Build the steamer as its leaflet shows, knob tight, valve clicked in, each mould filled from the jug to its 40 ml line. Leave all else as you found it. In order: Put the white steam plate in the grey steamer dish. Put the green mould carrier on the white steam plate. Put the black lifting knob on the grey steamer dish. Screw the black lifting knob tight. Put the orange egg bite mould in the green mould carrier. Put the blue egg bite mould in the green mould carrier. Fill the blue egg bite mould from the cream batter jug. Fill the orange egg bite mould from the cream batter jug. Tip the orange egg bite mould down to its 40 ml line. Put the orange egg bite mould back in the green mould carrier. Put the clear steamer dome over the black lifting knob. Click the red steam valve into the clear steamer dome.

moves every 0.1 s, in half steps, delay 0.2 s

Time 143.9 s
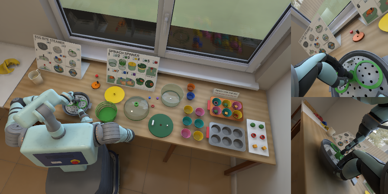C559 R385830403478591536454458578003t513533604i516547604m504549605e477814354 L371815425499600500505500400021t513479604i517444606m504446605e297770387

L502498494498602499500t502477492i499521492
L502498494500600500500t502477492
L502498494498600499500
L500498494498600499500t501477492
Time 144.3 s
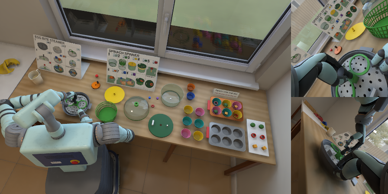C559 R385830403478591536454458578003t513532604i516547604m504548604e477814354 L371815425499600500441499419019t513477604i516444606m503446605e288764383

L500498494499598497500
Rt503522489i501488495 L502498494499588497500
L502498494498574499500
L502498494500564500500
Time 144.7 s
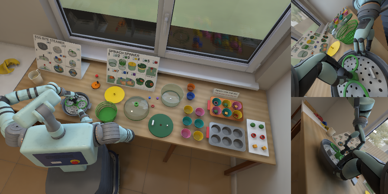C559 R385830403478591536454458578003t513532604i516546604m504548604e477814354 L371815424499600501402500481019t513478604i515444606m503447605e287756384

L500498494500560500500t496476491m501504498
L500498494499558502500
L500498494499560502500t492476491
L500498494499560502500
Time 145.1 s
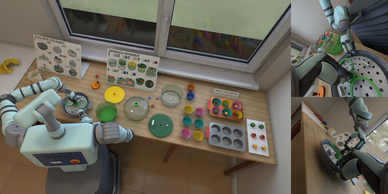C559 R385830403478591536454458578003t514532604i519546604m504548604e477814354 L371815424501600501405501530018t518478605i514444606m503449604e294759389

L500498494499560502500t489477491i503521492
L499498496499544502500
L499498497500522500500t488476491i502519493m501506498
Lt491477491i501514495m501508497
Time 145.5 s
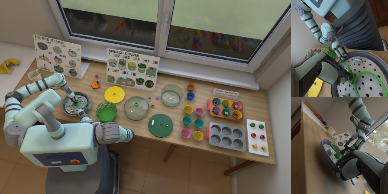C559 R385830403478591536454458578003t514532603i520546604m504548604e477814354 L371815424501600500426501567018t519478604i515446605m503447604e302760394

Lt497478492i501507498m501513495
L501498496501500503500t501480493i500497502m501516494
Lt500491497i500498501m500508497
Lt500501500i499500499m499500500
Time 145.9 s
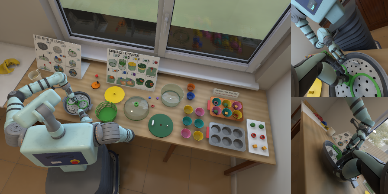C559 R385830403478591536454458578002t515533603i520547605m504548604e477814354 L371815424502600500433501574008t508474603i517462600m503443606e304760395

Li500500499m500499500
Lt500501500i500498500m500498500
Lt500501500m500497500
Lt500502500i500496501m500496500
Rt501521491i497487494 L501496498t502509500i500484503m500492500
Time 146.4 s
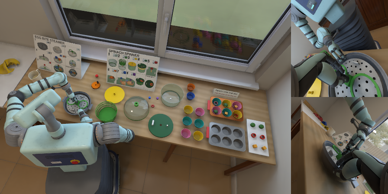C559 R385829403478591536454458578002t515533603i520547605m504548604e477814354 L371815424501600500433500574013t508477604i517459601m503442606e304760395

Lt504512500i500481504
Lt504508501i501483503m500497500
Li501490501
Lt501500500
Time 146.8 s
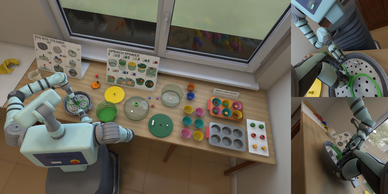C559 R385829403478591536454458578002t514533603i517548605m504548604e477814354 L371815424501600500433500574031t510484604i517445604m503434606e304759395

hold
Li500498501
hold
L503498497499470502500i500499500
L509498497499422504500
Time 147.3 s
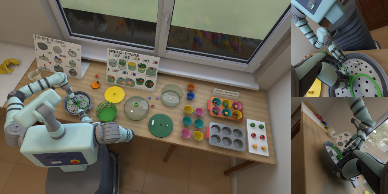C559 R385829403478591536454458578002t513533604i517548605m504548604e477814354 L371815424501600500433500574040t512487604i518435605m503434606e304759395

L511496499499394504500
L508496501500386500500
Rt501520490i500486494 L508496503503388499500
L508496503503392499500
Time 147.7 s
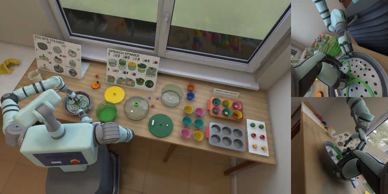C559 R385829403478591536454458578002t513533604i517548605m504548604e477814354 L372815424497600499403498523040t512487604i518434605m503434606e296759390

L508496503501396498500
L505496504501398498500
L501496504501394498500
L499496504502390501500
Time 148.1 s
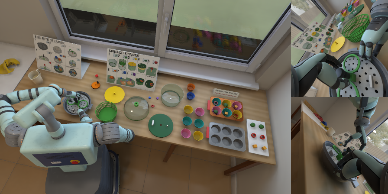C559 R385829403478591536454458578002t513533603i516548605m504548604e477814354 L373815425498600498416498445040t512487604i518434605m503434606e288755385

L497496503502400501500
L499496502504442499500
hold
hold
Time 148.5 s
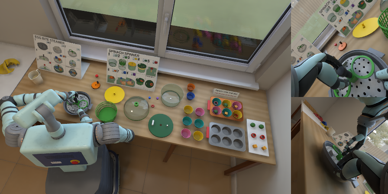C559 R385829403478591536454458578002t513533603i516548605m504548604e477814354 L373815426501600498475499403040t512487604i518434605m503434606e293763387

L499496497499500502500t500499500i500501500m500502499
Lt500495500i500505500m500506499
Lm500505500
Li500505500m500505500
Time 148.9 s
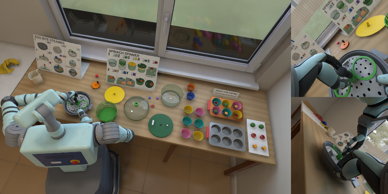C559 R385829403478591536454458578002t513533603i516548605m504548604e477814354 L373815426501600499478499402038t512486604i518435605m503435605e294764388

L501498498t500496500i500504500m500505500
Li500504500m500505500
Lt500497500i500502500m500505500
Lt500496500i500499500m500505500
